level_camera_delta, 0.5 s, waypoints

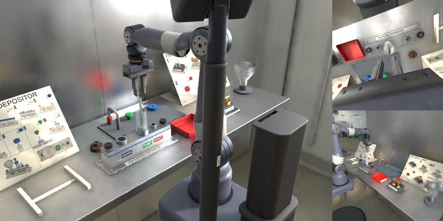R -115 482 1130, 1 100 1, -74 1 -67, 25. Base. Camera 1647, -1 45 89, 100 2 0

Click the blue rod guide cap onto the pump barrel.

R513592681499500500547 B500500500
